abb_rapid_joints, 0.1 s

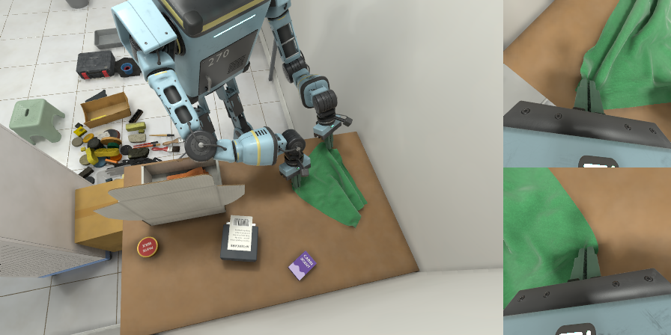R joints 80 15 -83 78 37 -78 77, 587 -74 17, 45 -10 -89, -18 -98 2, 3. L joints 43 9 -27 98 7 -90 26, 560 150 40, 50 -1 -87, -2 -100 -1, 2. Torso joints 474. Base. Camera 699 -468 901, -29 32 -90, 67 74 4
T_ROB_R: MoveAbsJ [79.7,15.3,-82.6,78.3,37.0,-78.2,77.1], vmax, fine, tool0;
T_ROB_R: g_MoveTo 2.7;
T_ROB_L: MoveAbsJ [43.4,9.2,-27.0,98.1,6.7,-90.4,26.4], vmax, fine, tool0;
T_ROB_L: g_MoveTo 2.1;
Set_torso [473.9];
Set_base [0.0,0.0,0.0];

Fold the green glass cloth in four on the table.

T_ROB_R: MoveAbsJ [79.8,15.1,-82.4,78.2,37.4,-78.5,76.9], vmax, fine, tool0;
T_ROB_R: g_MoveTo 5.1;
T_ROB_L: MoveAbsJ [43.4,9.2,-27.0,98.1,6.7,-90.5,26.4], vmax, fine, tool0;
T_ROB_L: g_MoveTo 4.4;
Set_base [0.0,0.1,0.0];
